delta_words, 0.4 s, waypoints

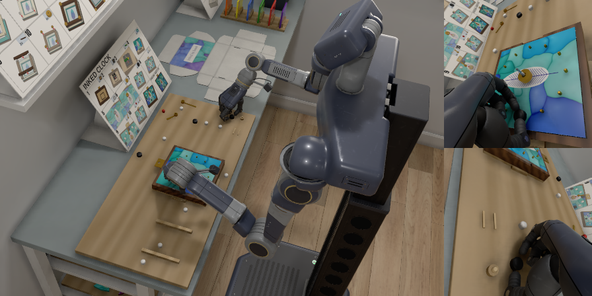R 115 1311 1350, -1 100 0, -75 0 -66, 16, tips 17 25 107, 17 69 107, 6 43 75, -10 40 66, -21 39 60. L -57 1276 983, 0 100 0, 21 0 -98, 6, tips 17 -32 107, 18 -60 108, 6 -45 63, -10 -43 56, -22 -42 51. Base. Camera 1330, 5 74 67, 100 -6 0

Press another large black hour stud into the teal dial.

R right 1 close 9t500503500i501490500m500500499r500500500l500500500 L down 9 close 6t501492496i502511494m500500500r500501500l501500500 B500500500
